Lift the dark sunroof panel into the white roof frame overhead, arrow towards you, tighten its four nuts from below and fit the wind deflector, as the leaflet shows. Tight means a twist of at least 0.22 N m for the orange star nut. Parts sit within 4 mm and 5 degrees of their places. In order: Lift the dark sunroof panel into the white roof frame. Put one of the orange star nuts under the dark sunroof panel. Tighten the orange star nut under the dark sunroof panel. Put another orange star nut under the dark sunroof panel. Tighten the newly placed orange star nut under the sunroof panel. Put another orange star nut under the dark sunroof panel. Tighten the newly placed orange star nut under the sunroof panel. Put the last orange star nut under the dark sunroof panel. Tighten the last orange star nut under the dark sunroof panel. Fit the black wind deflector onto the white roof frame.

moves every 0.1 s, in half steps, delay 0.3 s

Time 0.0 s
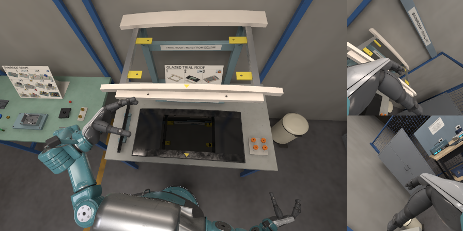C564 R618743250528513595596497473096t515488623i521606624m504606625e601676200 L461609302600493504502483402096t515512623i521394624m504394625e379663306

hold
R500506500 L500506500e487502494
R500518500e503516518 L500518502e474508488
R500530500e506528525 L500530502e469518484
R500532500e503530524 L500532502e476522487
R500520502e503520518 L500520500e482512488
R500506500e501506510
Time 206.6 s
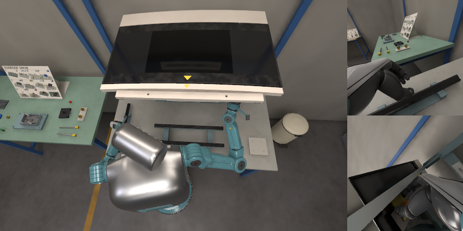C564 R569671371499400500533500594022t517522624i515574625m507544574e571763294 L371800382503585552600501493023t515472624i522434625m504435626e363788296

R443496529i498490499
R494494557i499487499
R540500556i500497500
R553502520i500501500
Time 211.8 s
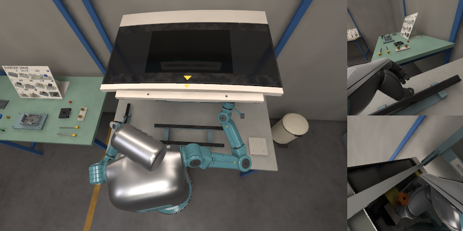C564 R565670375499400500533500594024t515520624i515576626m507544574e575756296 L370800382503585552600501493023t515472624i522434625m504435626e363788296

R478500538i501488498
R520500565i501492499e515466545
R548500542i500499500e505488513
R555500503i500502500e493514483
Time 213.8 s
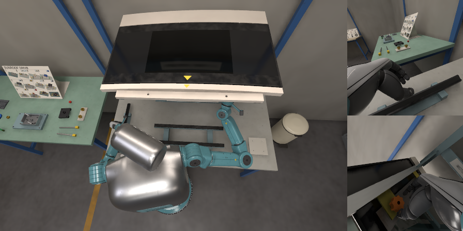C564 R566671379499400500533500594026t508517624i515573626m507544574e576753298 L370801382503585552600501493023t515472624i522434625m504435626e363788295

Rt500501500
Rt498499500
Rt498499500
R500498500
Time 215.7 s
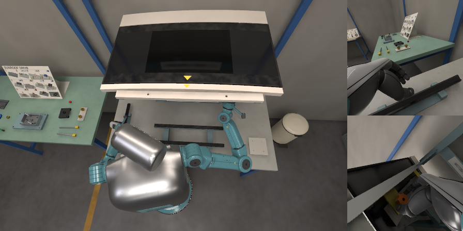C564 R566671376500400500524500597015t514526624i516568625m507544569e575757295 L371800382503585552600501493023t515472624i522434625m504435626e363788296

R495498499502468499500t507519495m500500497
R497500499500470500500e479530515
R499500498500472500500t510519495m500501498
R498500497499470498500
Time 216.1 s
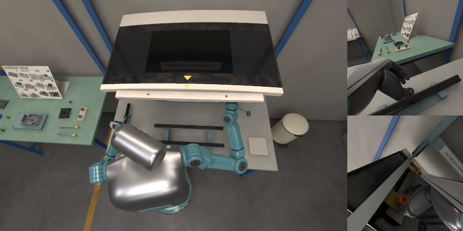C564 R566671376500400499501499600014t510527624i517568625m507544565e570764297 L371801382503585552600501493023t515472624i522434625m504435626e363788296

R496500498499468498500t512519494m500501499
R495500499500474500500t513519494
R495500499502482499500
R495500499502484499500t515520495
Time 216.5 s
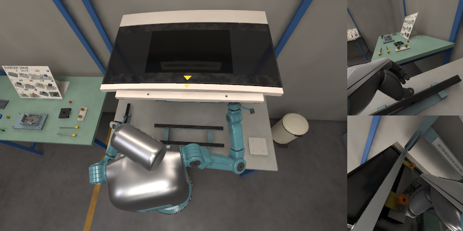C564 R566671376500400500481500598015t508527624i517568625m507545563e574757291 L370801382503585552600501493023t515472624i522434625m504435626e363788296

R496500498500486500500
R495500496500486500500
R496500498502486499500t516521494
hold
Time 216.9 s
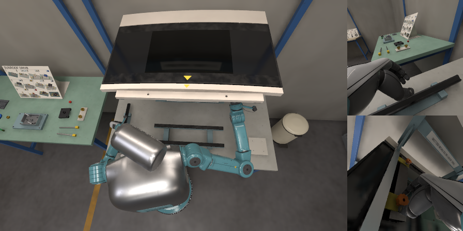C564 R566671377500400500469500595015t509526624i517567625m507545563e576751288 L371800382503585552600501493023t515472624i522434625m504435626e363788295

hold
R500500500500500500500
hold
R499500498
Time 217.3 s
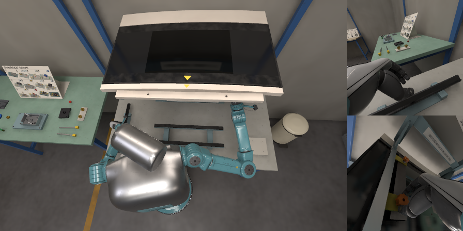C564 R566671377500400500464500593015t509526624i517567625m507545563e577749287 L371800382503585552600501493023t515472624i522434625m504435626e363788296

hold
hold
R500500500500500500500
hold
hold
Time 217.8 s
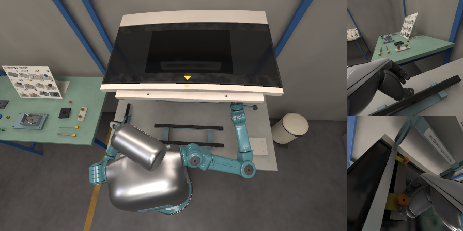C564 R566671377500400501466501594015t510526624i517567625m507545563e577750288 L370800382503585552600501493023t515472624i522434625m504435626e363788296

hold
R500500500500496500500t510514497i500487497
R499500498500494500500t503503500i500497500
R496500498500492500500t500499500i500501500
R496498498502492499500t501498500i500501500
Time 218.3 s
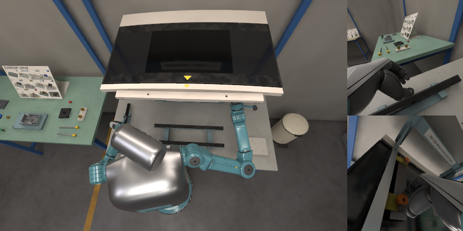C564 R566671377500400501467501594015t510526624i517567625m507545563e577750288 L370800382503585552600501493023t515472624i522434625m504435626e363788296

R496498498t501498500i500501500
Rt501498500i500501500
Rt502493500i500506500m500499503
Rt503493500i498508499m500499507
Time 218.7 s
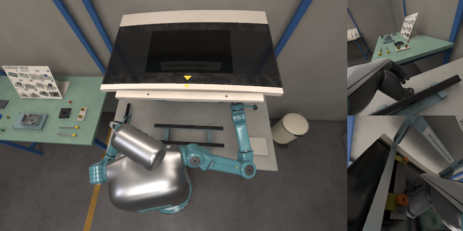C564 R566671376499400500463500593019t509524624i518570626m507545563e578748287 L371800382503585552600501493023t515472624i522434625m504435626e363788296

Rt504495500i498506499m500498507
Ri498501499m500499507
Ri499499500
Rt501500500m499501503
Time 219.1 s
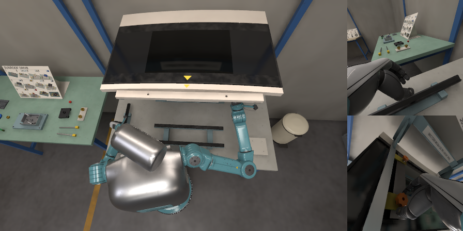C564 R566671376499400500463500593028t512518624i517577625m507544568e578748287 L370800382503585552600501493023t515472624i522434625m504435626e363788296

R500502500
R500504500m500500501
R500508500
R500516500
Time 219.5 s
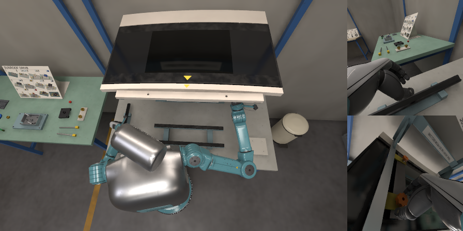C564 R566671376499400500463500593028t514517624i515577625m506544573e578748287 L370800382503585552600501493023t515472624i522434625m504435626e363788296

R500528500 L500502500
R503546501499500503500 L501508497
R505566504498500504500 L501516495
R507584508494500506500 L504526491
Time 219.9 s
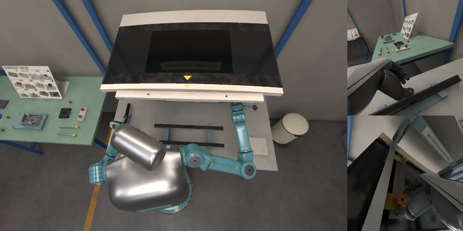C564 R566673376499400500463500593028t514517624i515577625m506543574e577749286 L370800382503585552600501493023t515472624i522434625m504435626e363788295

R511596510489500509500 L505534488
R516604511486500511500 L504538491500502500500
R518608515484500512500 L504536491i500499500
R519608517482500513500 L503532494t500496499i499501500m500502499
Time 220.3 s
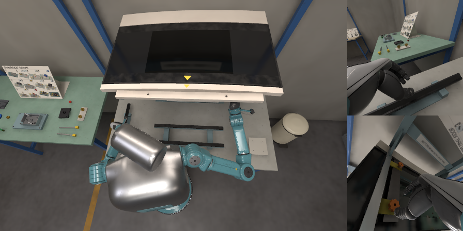C564 R567688377503400503463502593028t515517624i515577625m506543574e575752281 L371805380503585552600501493023t515472624i522434625m504435626e363789292

R519608517481500516500 L501530497t500499500m500501500
R519608517481500516500 L500528500t500497500i500501500m500501500
R516604516483500515500 L500524500t500494498i500503499m500502499e497500495
R515594514484500512500 L500516500t500501500i500501500m500499500
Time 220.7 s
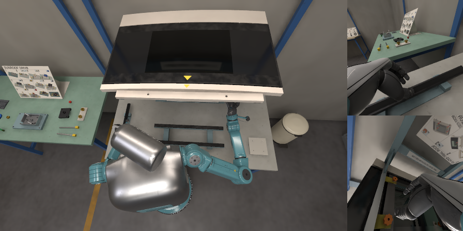C564 R571711381512402515462510592028t515517624i515577625m506543574e572755278 L372812379503585552600501492021t515471624i521434625m504436625e364790288

R514578512487500510500 L500510500t500499501i500502501m500503501
R510554508491500508500 Li500502501m500504501
R506532506 Lt500497500i500504500m500505500
R504514502497500502500 Lt500495500i500506500m500506500
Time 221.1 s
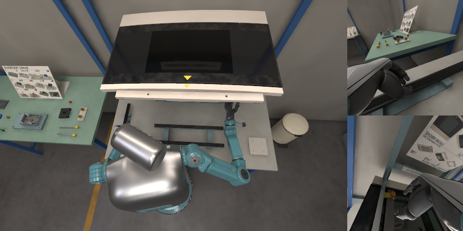C564 R575732384522406527461516591028t515517624i515577625m506543574e570758278 L372816379503585552600501492017t515468623i521436625m504436625e363790288

Lt500495500i500505500m500506500
Lt500496500i500505500m500506500
Lt500496500i500506500m500500499
Lt499500500i500506500
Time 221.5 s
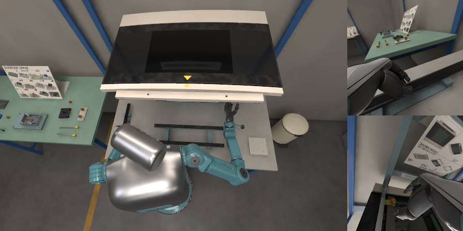C564 R576738386525408530460518590028t515517624i515577625m506543574e570759279 L372817379503585552600501492009t515465624i521441626m504442626e363790288

Lt500498499i500501499m500503499
Lt500494498i500503498m500505499
Lt500497499i500501499m500502500
Lt500500501i500499501m500498500
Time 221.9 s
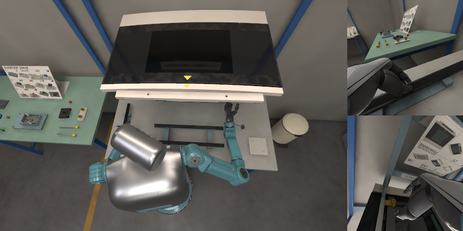C564 R576738385525408530460519590028t515517624i515577625m506543574e570759279 L372816379503585552600501492004t515464625i521446626m504443625e363790288

Lt500501500i500498501m500497500
Lt500502500i500498500m500497500
Lt500503500i500497500m500496500
Lt500505500i500496500m500495500
Lt500508500i500489500m500492500
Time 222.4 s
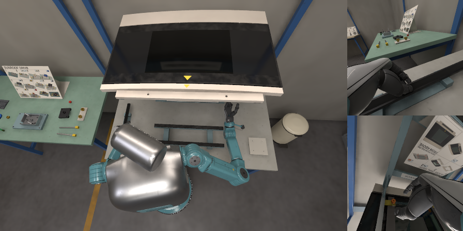C564 R577738385525408530460519590028t515517624i515577625m506543574e570759279 L372816379503585552600501492005t515464625i521444626m504443626e363790288

Lt500506500i500492500m500494500
hold
Lt500501500
hold
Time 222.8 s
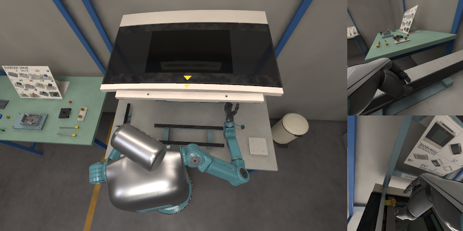C564 R576738385525408530460519590028t515517624i515577625m506543574e570759279 L372817379503585552600501492019t515471625i521437626m504436626e363790288

hold
L500496500
L500488500
L500476500
L500466500
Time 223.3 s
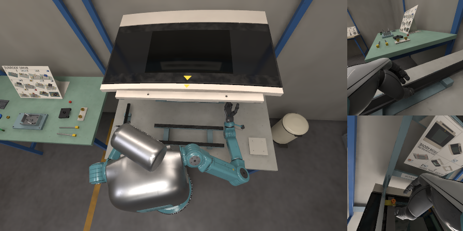C564 R576738385525408530460519590028t515517624i515577625m506543574e570759279 L372816379503585552600501492023t515473625i521434626m504434626e363790288

L500458500
L500456500
L501464502e493494516
L500476500
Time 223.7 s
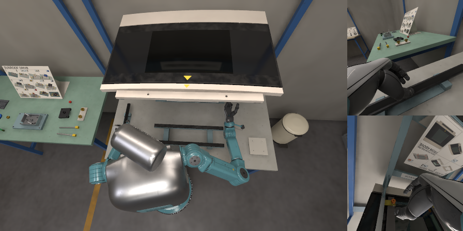C564 R576738385525408530460519590028t515517624i515577625m506543574e570759279 L372810379503585552600501492023t515473625i521434626m504434626e363790289

L498488501
hold
hold
L502500503
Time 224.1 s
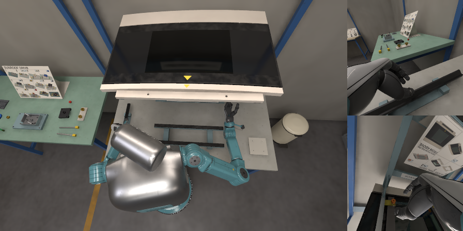C564 R576738385525408530460519590028t515517624i515577625m506543574e570759279 L372804379503585552600501492023t515473625i521434626m504434626e362789292

L502500508
L504500514502498499500
L505500516
L504500514
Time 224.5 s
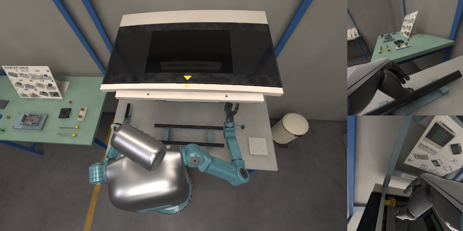C564 R576738385525408530460519590028t515517624i515577625m506543574e570759279 L372804380503585552600501492023t515473625i521434626m504434626e363789292

L502500511
L501502506
hold
hold
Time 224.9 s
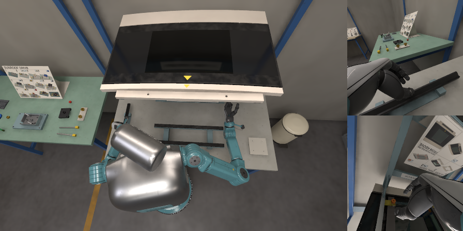C564 R576738385525408530460519590028t515517624i515577625m506543574e570759279 L372804383503585553600501493023t515473625i521434626m504434626e364789295

hold
L500506500
L500514500
L499524498
L499532498500498500500t500499500i500501500m501501500
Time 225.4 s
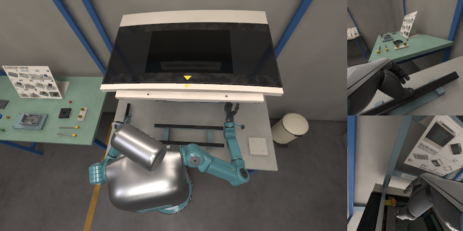C564 R576738385525408530460519590028t515517624i515577625m506543574e570759279 L373805383503585553600500493023t515473625i521434626m504434626e365789295

L500534500
L501532502
L500528500
L499524498
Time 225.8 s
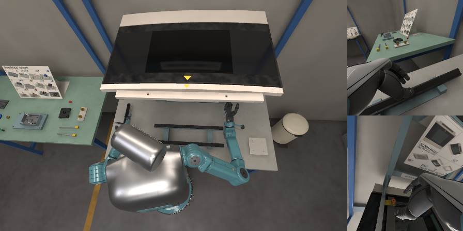C564 R576738385525408530460519590028t515517624i515577625m506543574e570759279 L373811383503585553600500494022t515472625i521435626m504434626e366790293

L499518498
L500512500e495498499
L500506500
L500502500
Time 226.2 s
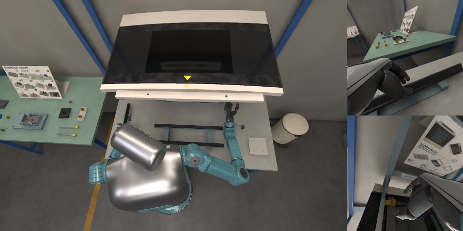C564 R576738385525408530460519590028t515517624i515577625m506543574e570759279 L372816383503585553600500494022t515472625i521435626m504435626e366790291

hold
Lt500494500i500507500m500506500
hold
Lt500494499i500508499m500506499
Lt500494499i500508499m500506499
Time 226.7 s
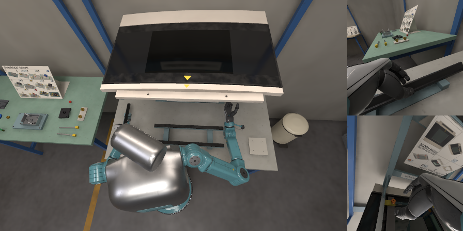C564 R576738385525408530460519590028t515517624i515577625m506543574e570759279 L373817383503585553600501494021t515471625i521435626m504435626e365790291

Lt500495500i500507500m500505500
Li500500499m500505500
Lt500501500i500499499m500502500
Lt501494498i499507498m500501499
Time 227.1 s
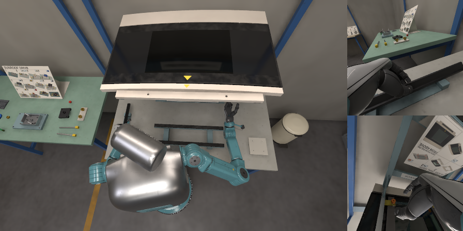C564 R576738385525408530460519590028t515517624i515577625m506543574e570759279 L373816383503585553600501494005t515464624i521445626m505443625e365790291

Lt501488496i499511497m500503498
Lt501484494i499513495m500505497
Li499512495
Lt501484494m500505498
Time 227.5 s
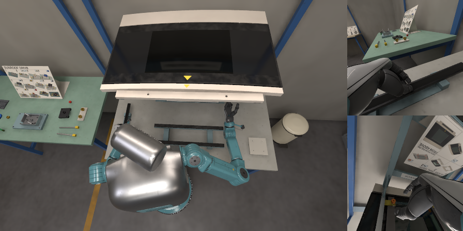C564 R576738385525408530460519590028t515517624i515577625m506543574e570759279 L373816383503585553600501494002t515463624i521446626m504444626e365790291

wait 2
R500496500 L500496500
R500486500e503486501 L500486500e500488500
R499472498e505470501 L500472500e499472498
R501460497e505460501 L500456500e501458497
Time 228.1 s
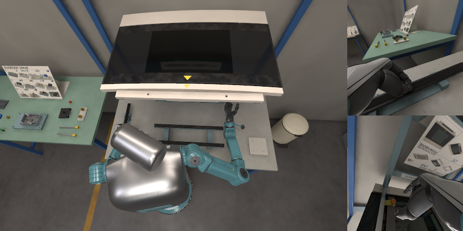C564 R576738385525408530460519590028t515517624i515577625m506543574e570759279 L373816383503585553600501494001t515462624i521447626m504445625e366790291

R501450497e504456500 L500446500e502454499
R500446500e504454500 L500444500e502454499
R500450500e505456501 L500448500e500454500
R500456500501500502500e504458502 L500454500e501456497
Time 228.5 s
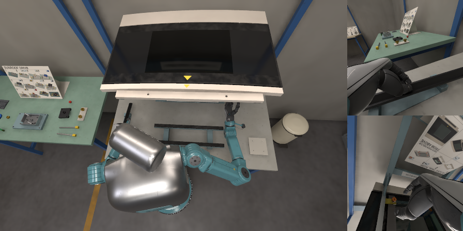C564 R577731385525408530460518590028t515517624i515577625m506543574e571751278 L373810383503585553600500494001t515462624i521448626m504445625e366782291

R500458500e503460501 L500456500e501456497
R500460500e501460502 L500460500e501456497
R500460500e503458501 L500458500e501456497
R500460500e503458501 L500458500e501456497
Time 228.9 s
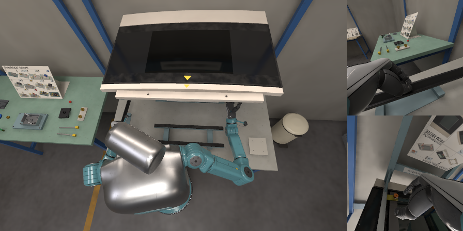C564 R577721385525408529460518590028t515517624i515577625m506543574e572742278 L373799383503585553600500494001t515462624i521448626m504445625e366773291

R500458500e503458501 L500458500e501456497
R500458500e503458501 L500460500e501456497
R500458500e503458501 L500458500e501456497
R500462500e503458501 L500460500e501456497
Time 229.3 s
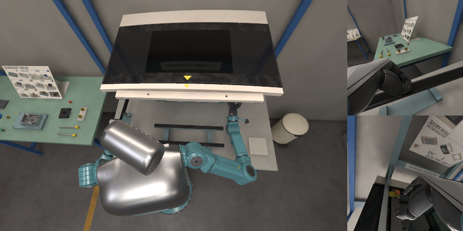C564 R577712385525408529460518590028t515517624i515577625m506543574e573733278 L373790383503585553600500494001t515462624i521448626m504445625e366764291

R500470500e502458503 L500468500e501458495
R500482500e502470503 L500482500e501468495
R501494502499500498500
hold
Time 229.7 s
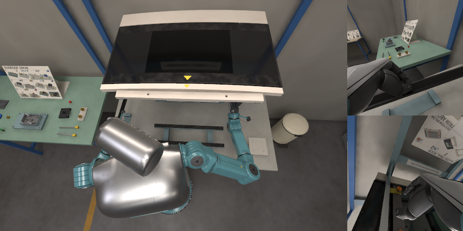C564 R576704385525408529460518590028t515517624i515577625m506543574e573724279 L373782383503585553600500494001t515462624i521448626m504445625e367754291

hold
hold
hold
L498486501500502500500
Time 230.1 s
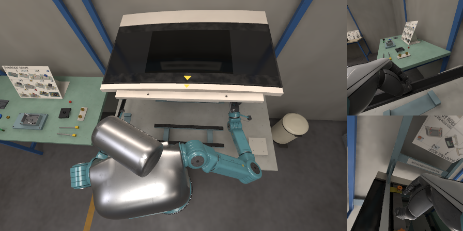C564 R577703386525408530460519590028t515517624i515577625m506543574e573722279 L373781383503585553600500494001t515462624i521448626m504445625e367753290

L497472506500506500500
L492450514500510500500
L489430520500514500500
L486410527500518500500e467476531
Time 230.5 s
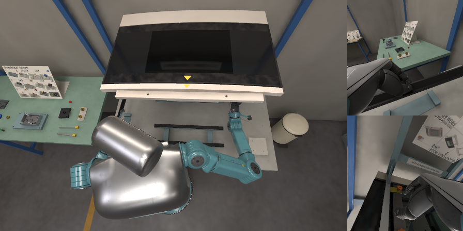C564 R577702386525408530460519590028t515517624i515577625m506543574e573722279 L372779383503585553600500493001t515462624i521448626m504445625e366752291

L483400531500522500500e463468540
L482394532500522500500t503485494i499512495e465464544
L483394531500522500500e469462546
L483394531500522500500e471458549
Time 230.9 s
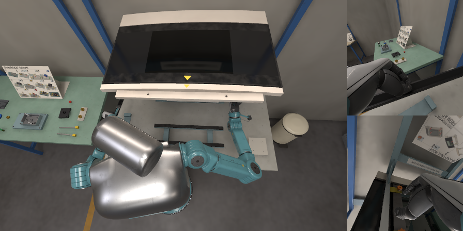C564 R577702385525408530460519590028t515517624i515577625m506543574e573722279 L370764388509585552598500482001t515462624i521448626m504445625e360748297

R500500500 L482394532500522500500e475454552
L483394533502522499500e478450553
L483394533502522499500e479446552
L483394531500522500500e482440552
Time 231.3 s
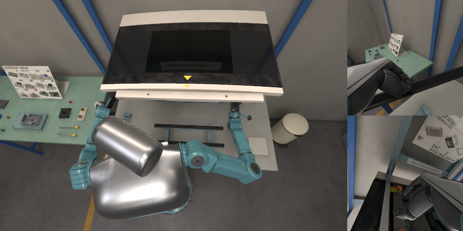C564 R577702386525408530460518590028t515517624i515577625m506543574e573722279 L367742395518585549594500466001t515462624i521448626m504445625e354739308

L482392529500520500500e487436552
L484394528500520500500e487432549
L488396523502518499500
L492396507502514499500
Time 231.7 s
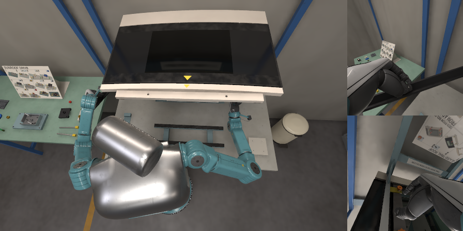C564 R576702386525408530460518590028t515517624i515577625m506543574e573722279 L364720401526585546587500451001t515462624i521448626m504445625e351727319

L498398489
L506400471500500500500
L514400457501496502500e469416511
L517400450501494502500e432384482
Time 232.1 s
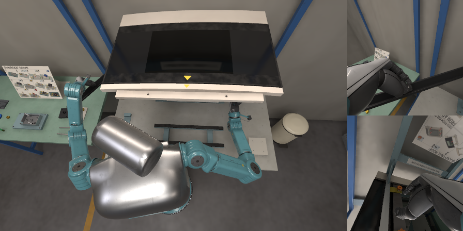C564 R576702386525408530460519590028t515517624i515577625m506543574e573722279 L362698405531585543581500442001t515462624i521448625m504445625e350713327

L513402448500492500500e422364462
L512404446499492498500e444362461
Re501498502 L513404448499494498500e463370457
L513404448499494498500e478374455
